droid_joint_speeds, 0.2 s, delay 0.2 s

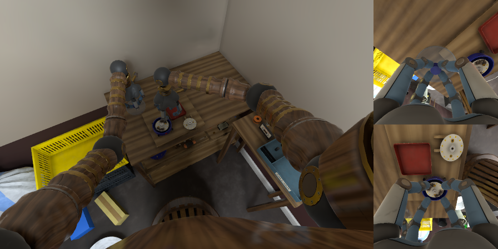R joints 25 55 -91 83 55 -85 -91, 671 -28 157, -1 -1 -100, -87 49 0, 48, tips 0 -34 179, 33 0 179, 0 33 179, -33 0 179. L joints -6 36 1 59 0 -95 114, 789 167 129, -1 -1 -100, 31 -95 0, 24, tips 0 21 178, 21 0 177, 0 -22 178, -22 1 177. Torso joints 623. Camera 104 -14 1009, 48 -10 -87, -20 -98 0

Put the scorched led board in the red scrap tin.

[-0.23, -0.10, 0.02, -0.27, -0.07, 0.16, 0.02, 0.75, 0.000, 0.000, 0.000, 0.000, 0.000, 0.000, 0.000, 0.000, 0.000, 0.000, 0.000, 0.000, 0.03, 0.06, 0.01, -0.10, -0.01, 0.04, -0.03, 0.95, 0.000, 0.000, 0.000, 0.000, 0.000, 0.000, 0.000, 0.000, 0.000, 0.000, 0.000, 0.000, 0.000]
